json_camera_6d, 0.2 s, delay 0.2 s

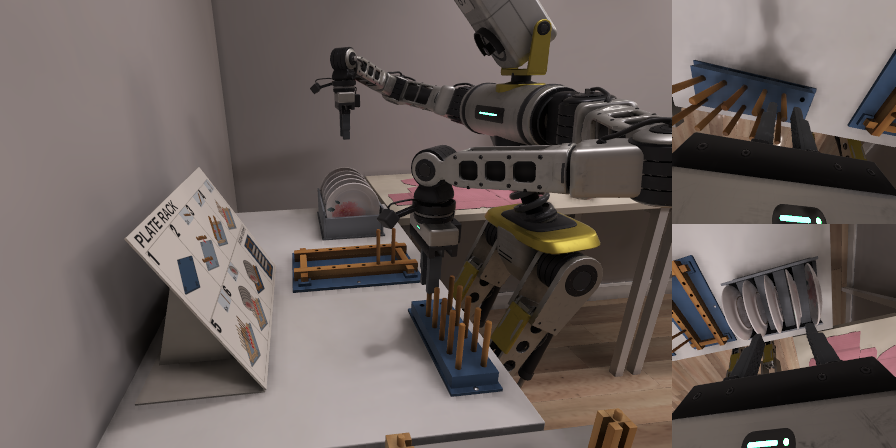R 27 -272 1190, 3 94 35, -10 -35 93, 58. L 166 103 701, 3 94 35, -11 -35 93, 21. Base. Camera 447, -3 -94 -35
{"right": {"position": [0.027, -0.272, 1.190], "rotation": [-0.995, 0.061, -0.083, -0.099, -0.346, 0.933], "gripper": 0.058}, "left": {"position": [0.166, 0.103, 0.701], "rotation": [-0.994, 0.069, -0.087, -0.106, -0.346, 0.932], "gripper": 0.021}, "base": [0.000, 0.000, 0.000]}

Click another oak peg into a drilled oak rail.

{"right": {"position": [0.027, -0.272, 1.190], "rotation": [-0.995, 0.061, -0.083, -0.099, -0.346, 0.933], "gripper": 0.058}, "left": {"position": [0.169, 0.154, 0.721], "rotation": [-0.994, 0.068, -0.087, -0.106, -0.346, 0.932], "gripper": 0.021}, "base": [0.000, 0.000, 0.000]}
